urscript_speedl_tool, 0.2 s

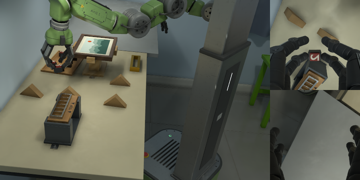R 158 575 1615, 1 100 0, -88 1 -48, 126, tips 18 -74 147, 18 74 147, -18 74 147, -18 -74 147. L -250 510 1001, -14 98 11, 88 7 48, 22, tips 18 19 146, 18 -19 146, -18 -20 147, -18 20 147. Base. Camera 672, 4 52 86, 100 -9 0

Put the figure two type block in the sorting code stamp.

speedl(in_tool([0.000, 0.000, 0.000, 0.00, 0.00, 0.00]), a=5) # right
rq_move(0) # right
set_thumb([0.000, 0.000, 0.000]) # right
set_index([0.000, 0.000, 0.000]) # right
set_middle([0.000, 0.000, 0.000]) # right
set_ring([0.000, 0.000, 0.000]) # right
speedl(in_tool([-0.259, -0.054, -0.046, -0.05, -0.04, 0.73]), a=5) # left
rq_move(210) # left
set_thumb([0.000, 0.000, 0.000]) # left
set_index([0.000, 0.000, 0.000]) # left
set_middle([0.000, 0.003, -0.005]) # left
set_ring([0.000, 0.000, 0.000]) # left
set_base([0.000, 0.000, 0.00])
